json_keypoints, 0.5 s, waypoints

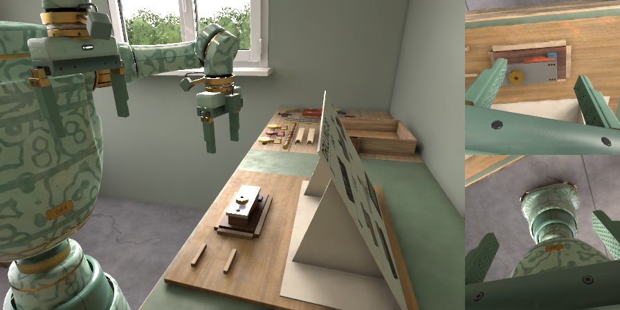R 347 -6 301, 0 0 -100, 0 -100 0, 110. L 430 257 184, 1 1 -100, 13 99 1, 80. Base. Camera 760 -292 417, -45 81 -39, 88 47 -3
{"right": {"points": [347.0, -5.6, 420.7, 347.0, 59.4, 300.7, 347.0, -70.6, 300.7]}, "left": {"points": [428.0, 256.1, 304.4, 436.0, 306.5, 184.8, 423.4, 207.4, 184.0]}, "base": [0.0, 0.0, 0.000]}

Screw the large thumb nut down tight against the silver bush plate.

{"done": true}
